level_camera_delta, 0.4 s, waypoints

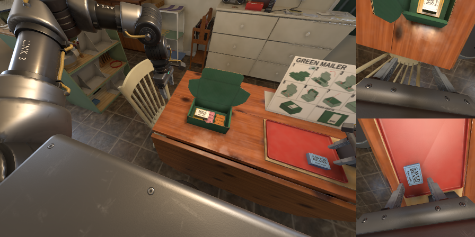R 629 468 157, 0 100 1, 35 -1 94, 57. L -51 408 474, 13 99 9, -33 13 -93, 87. Base. Head 20 55. Camera 1319, 0 81 58, 100 0 0

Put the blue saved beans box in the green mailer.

R496567496499501500510 L500500500 B500500500
